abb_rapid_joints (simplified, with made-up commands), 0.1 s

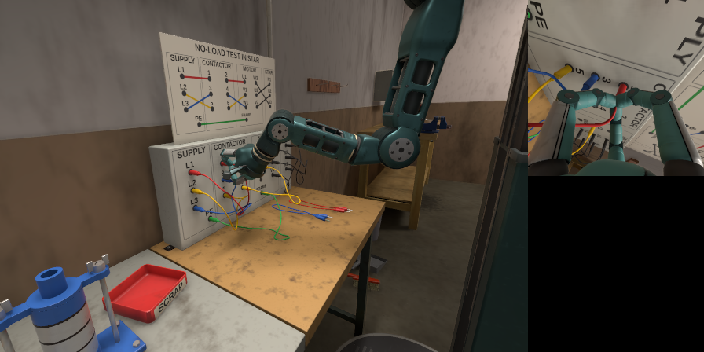R joints -30 3 107 -17 -76 53, 556 125 211, 94 -24 -25, 16 -33 93, 0, tips 0 -7 135, 5 3 136, -6 3 135. Torso joints 744. Base. Camera 46 667 381, 56 -79 -27, -82 -57 -4
MoveAbsJ [-30.1,3.1,106.7,-17.0,-75.6,52.8], v10, fine, tool0;
g_MoveTo 0.0;
Set_thumb [0.0,-7.0,135.4];
Set_index [5.2,3.0,135.5];
Set_middle [-5.6,3.2,135.4];
Set_torso [743.9];
Set_base [0.0,0.0,0.0];

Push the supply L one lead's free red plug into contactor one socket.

MoveAbsJ [-30.5,2.6,107.4,-17.2,-76.1,53.1], v30, fine, tool0;
g_MoveTo 20.0;
Set_thumb [0.0,-20.6,137.2];
Set_index [17.2,10.0,136.3];
Set_middle [-17.6,10.2,136.2];
Set_base [0.1,0.0,0.0];
